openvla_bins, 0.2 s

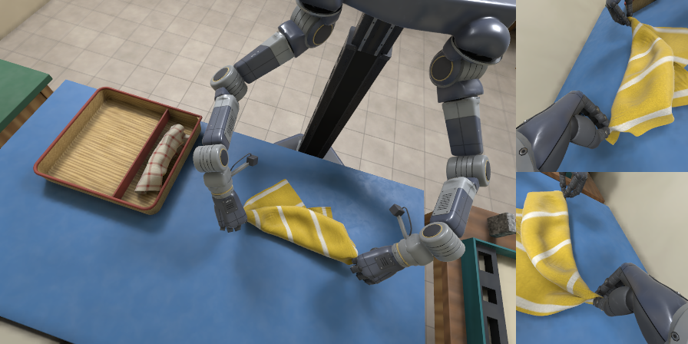R -66 145 753, -8 44 90, 45 82 -36, 0, tips 16 37 125, 21 51 126, 5 46 125, -13 47 122, -27 49 109. L 293 270 736, -9 43 90, 93 -29 23, 0, tips 14 -36 124, 21 -48 125, 5 -47 125, -13 -47 122, -28 -49 109. Base. Camera 817, 9 -44 -89

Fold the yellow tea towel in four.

124 144 135 128 128 129 0 128 128 128 128 128 128 128 128 128 128 128 128 128 128 128 122 146 140 128 128 128 0 128 128 128 128 128 128 128 128 128 128 128 128 128 128 128 128 128 128
